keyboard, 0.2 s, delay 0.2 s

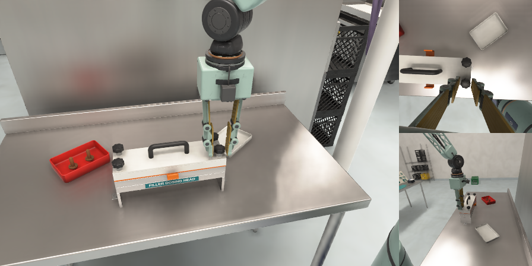R 60 492 646, 0 100 0, 99 0 12, 38. Base. Camera 1505, 1 57 82, 100 -1 0

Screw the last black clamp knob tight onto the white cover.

> q17
